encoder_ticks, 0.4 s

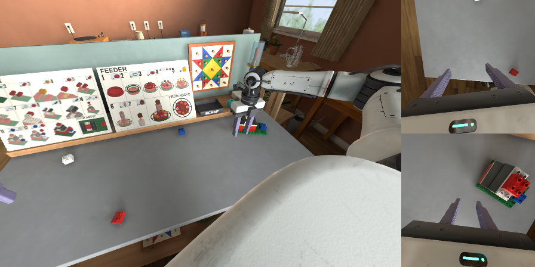R joints 102 82 -111 96 -89 80 32, 406 -493 58, 0 0 -100, -32 -95 0, 49. L joints 97 46 -90 80 94 -96 27, 537 300 164, 0 0 -100, -12 -99 0, 106. Torso joints 316. Base. Head -37 44. Camera 136 -50 510, 58 -44 -69, -60 -80 0
3207,2977,783,3139,1033,2963,2415,49,3157,2572,1020,2956,3120,959,2360,106,316,0,0,2048,1625,2544

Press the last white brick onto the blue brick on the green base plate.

3207,2976,783,3140,1032,2962,2418,49,3157,2573,1020,2958,3120,958,2360,106,316,0,0,2189,1625,2544
